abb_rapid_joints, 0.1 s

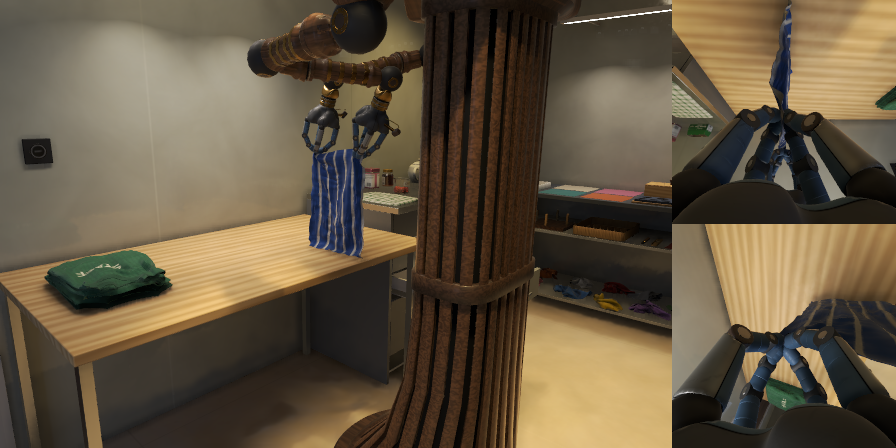R joints 50 95 -102 119 69 -70 -61, 690 -200 1190, 34 0 -94, -67 71 -24, 1, tips 0 -13 174, 12 1 173, 0 8 171, -8 -2 171. L joints -5 87 -99 119 60 -100 78, 464 -200 1190, 47 0 -88, -62 71 -33, 0, tips 0 7 180, 14 -5 181, 2 -11 182, -11 1 184. Torso joints 544. Base. Camera -670 1101 1319, 68 -70 -22, -72 -69 0
T_ROB_R: MoveAbsJ [49.9,95.0,-102.1,118.5,68.6,-70.3,-61.2], vmax, fine, tool0;
T_ROB_R: g_MoveTo 0.8;
T_ROB_R: Set_thumb [0.0,-12.7,173.8];
T_ROB_R: Set_index [11.7,0.7,172.6];
T_ROB_R: Set_middle [0.3,7.7,170.8];
T_ROB_R: Set_ring [-8.3,-2.4,171.0];
T_ROB_L: MoveAbsJ [-4.6,86.9,-98.8,119.0,59.6,-99.7,78.5], vmax, fine, tool0;
T_ROB_L: g_MoveTo 0.0;
T_ROB_L: Set_thumb [0.0,7.3,180.5];
T_ROB_L: Set_index [13.7,-4.6,181.0];
T_ROB_L: Set_middle [2.3,-11.1,182.5];
T_ROB_L: Set_ring [-10.8,1.1,184.0];
Set_torso [543.8];
Set_base [0.0,0.0,0.0];

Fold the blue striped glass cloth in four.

T_ROB_R: MoveAbsJ [51.0,95.0,-102.3,118.6,68.6,-69.8,-62.2], vmax, fine, tool0;
T_ROB_R: g_MoveTo 0.0;
T_ROB_R: Set_thumb [0.0,8.2,158.6];
T_ROB_R: Set_index [-18.6,0.2,149.2];
T_ROB_R: Set_middle [0.2,-19.1,149.6];
T_ROB_R: Set_ring [18.6,-0.4,149.7];
T_ROB_L: MoveAbsJ [-5.6,87.1,-98.9,117.7,59.8,-99.1,78.3], vmax, fine, tool0;
T_ROB_L: Set_thumb [0.0,-28.6,152.2];
T_ROB_L: Set_index [-37.7,0.2,137.6];
T_ROB_L: Set_middle [0.0,41.5,136.9];
T_ROB_L: Set_ring [48.2,0.4,137.4];
Set_base [0.1,0.1,0.0];
